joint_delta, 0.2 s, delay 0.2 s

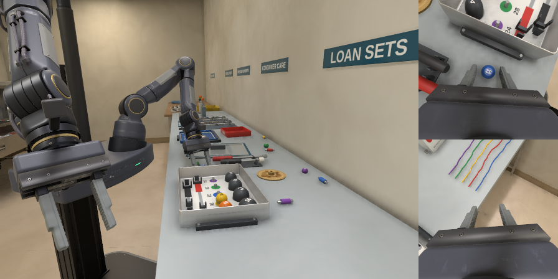R joints -10 26 -47 101 35 14 139, 533 -467 173, 57 -23 -79, -38 -93 0, 51. L joints 53 42 40 133 49 -17 59, 400 194 17, 42 -35 -84, -64 -77 -1, 52. Torso joints 526. Base. Camera 807 -670 366, -39 89 -24, 92 39 -3

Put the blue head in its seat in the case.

L501504500499498499501460 B500500500
